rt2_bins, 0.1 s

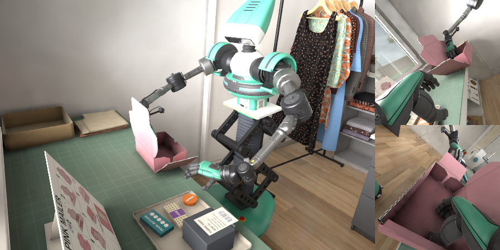R 582 -45 777, 1 0 -100, 10 99 0, 51, tips 15 15 124, 21 81 125, 4 79 125, -12 80 122, -27 82 109. L 564 324 811, 25 -47 -84, -39 75 -54, 60, tips 15 -9 124, 21 -84 126, 4 -84 125, -12 -85 122, -28 -87 109. Base. Camera 1115 1079 1440, -51 -77 -39, -84 54 3

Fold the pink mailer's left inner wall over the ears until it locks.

0 128 128 128 128 128 128 109 128 128 128 128 128 128 128 128 128 128 128 128 128 128 128 128 119 135 129 129 126 96 128 128 128 128 128 128 128 128 128 128 128 128 128 128 128 128 128 128
